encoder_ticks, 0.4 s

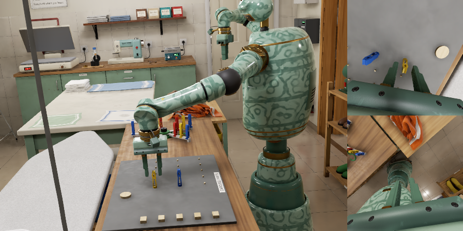R joints 132 45 -91 130 -92 113 -132, 298 -159 329, 0 0 -100, 0 -100 0, 21. L joints 119 97 -129 60 122 -91 -72, 255 742 68, -1 0 -100, 89 46 -1, 33. Torso joints 368. Base. Camera -371 1798 598, 44 -86 -27, -90 -44 -7
3545,2563,1008,3526,1001,3332,547,21,3406,3148,583,2734,3436,1012,1231,33,368,0,0,2048

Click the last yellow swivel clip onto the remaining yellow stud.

3545,2563,1008,3526,1001,3332,547,21,3383,3130,537,2718,3459,1080,1194,33,368,0,0,2048
